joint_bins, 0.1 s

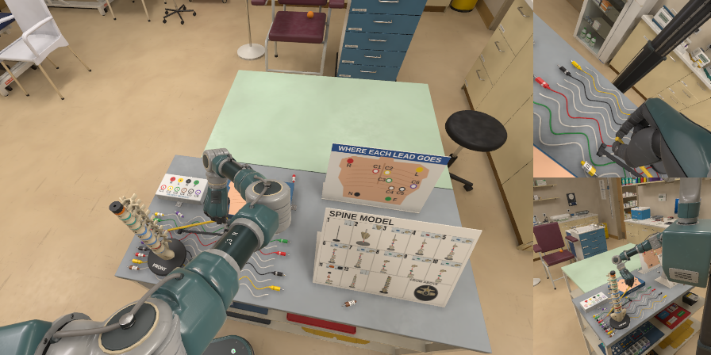R joints 59 38 -85 63 99 -95 -141, 473 -232 130, 1 1 -100, -96 28 -1, 0, tips 15 37 124, 16 56 126, 6 44 69, -10 41 61, -22 40 56. Torso joints 898. Base. Camera 20 -324 969, 57 -8 -82, -20 -98 -5

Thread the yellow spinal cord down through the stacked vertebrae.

134 127 129 133 130 122 134 0 128 128 128 128 128 128 128 128 128 128 128 128 128 128 128 128 128 128 128
